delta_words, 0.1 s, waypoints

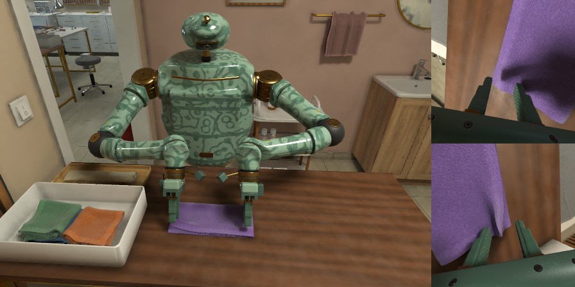R -131 644 636, -2 88 -48, -5 -48 -88, 40. L 97 645 621, -3 87 -48, 4 48 87, 36. Base. Camera 686, 0 51 86, 100 0 0

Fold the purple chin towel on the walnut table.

R right 2 up 24 near 1 tipaway 5 cw 1 tipright 1 L right 3 up 27 near 2 tipaway 6 tipright 1 open 15 B500500500
